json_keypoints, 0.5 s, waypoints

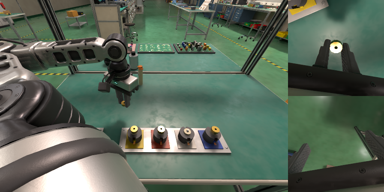R 250 -420 282, 0 1 -100, 20 98 1, 110. L 255 361 82, 0 1 -100, -26 97 1, 23. Base. Head 49 41. Camera 95 63 403, 50 56 -66, 75 -66 0
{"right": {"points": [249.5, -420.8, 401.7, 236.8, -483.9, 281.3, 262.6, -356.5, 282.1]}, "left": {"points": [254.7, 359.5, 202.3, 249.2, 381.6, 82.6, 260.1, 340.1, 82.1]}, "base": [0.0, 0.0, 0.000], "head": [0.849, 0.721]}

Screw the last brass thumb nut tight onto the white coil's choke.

{"right": {"points": [250.3, -421.1, 401.3, 238.3, -484.0, 280.8, 262.9, -356.4, 281.9]}, "left": {"points": [313.4, 215.7, 222.3, 300.2, 225.8, 102.3, 326.7, 205.8, 102.3]}}
